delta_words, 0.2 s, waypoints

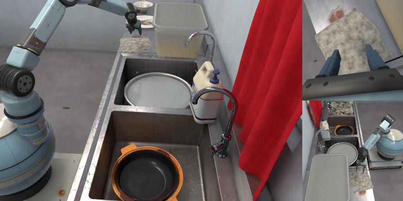R -90 734 1717, 16 84 51, 96 0 -29, 62. Camera 1107, 2 62 78, 100 -3 0

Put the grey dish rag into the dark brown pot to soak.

R right 1 down 2 away 1
